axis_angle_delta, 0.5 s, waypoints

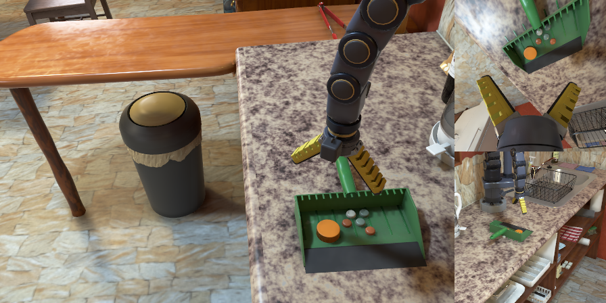R 356 79 152, 1 0 -100, -99 -17 -1, 88. Camera 124 507 635, 55 -50 -67, -72 -69 -8

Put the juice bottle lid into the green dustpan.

done
